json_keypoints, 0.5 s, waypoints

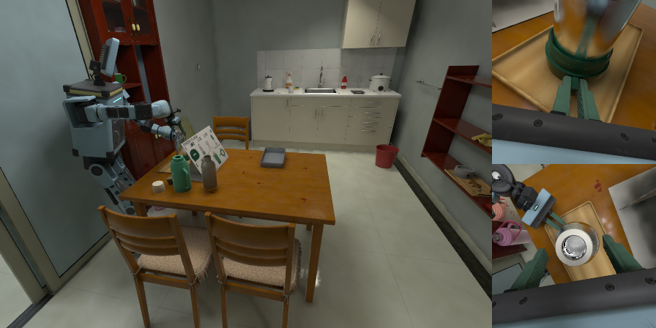R 478 55 1000, 24 32 -92, 80 -60 0, 82. L 479 131 774, 4 -88 -47, -100 -5 0, 11. Base. Camera 728 -1796 1564, 13 89 -44, 99 -16 -3
{"right": {"points": [449.6, 17.3, 1110.7, 437.6, 86.0, 1000.5, 519.1, 24.3, 1000.5]}, "left": {"points": [474.0, 237.1, 829.9, 463.8, 130.2, 774.0, 494.9, 131.7, 774.1]}, "base": [0.0, 0.0, 0.000]}

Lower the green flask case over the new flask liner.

{"right": {"points": [443.9, -42.7, 1174.4, 427.1, 29.0, 1064.2, 517.0, -39.0, 1063.9]}, "left": {"points": [474.2, 237.0, 830.0, 469.4, 130.4, 774.1, 489.5, 131.4, 774.2]}}
